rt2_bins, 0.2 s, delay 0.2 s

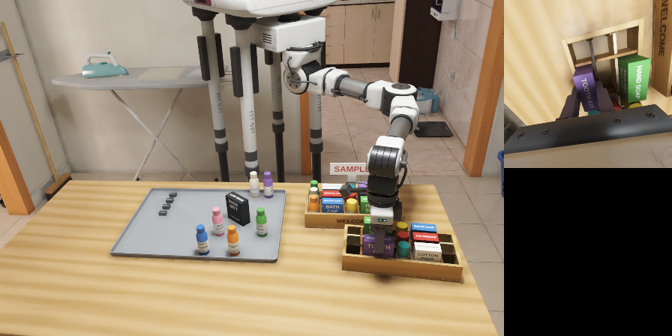R 814 -219 81, 1 1 -100, -70 71 0, 28. Base. Camera 1364 -864 759, -76 43 -49, 53 85 -7

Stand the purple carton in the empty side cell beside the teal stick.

0 128 128 128 128 128 128 155 128 128 128
